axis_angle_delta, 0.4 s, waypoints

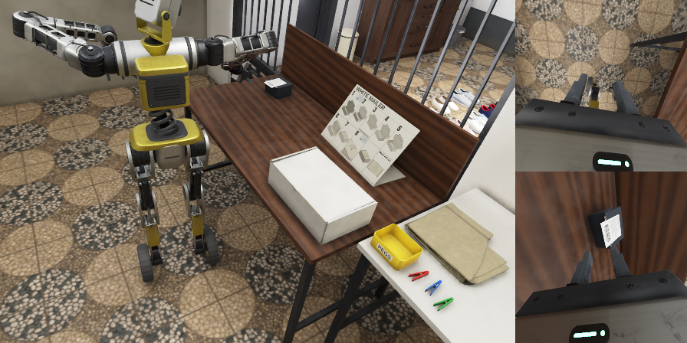R 393 -548 922, 22 -79 -57, 14 -55 82, 34. L 343 152 1022, 18 0 -98, 1 -100 0, 50. Base. Camera -1319 181 1824, 69 -33 -64, -37 -93 8

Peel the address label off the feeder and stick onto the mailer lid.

right position: 0.0 -0.4 -0.5; rotation: -0.99 -0.16 0.01 1.5
base: 0.0 0.0 0.0
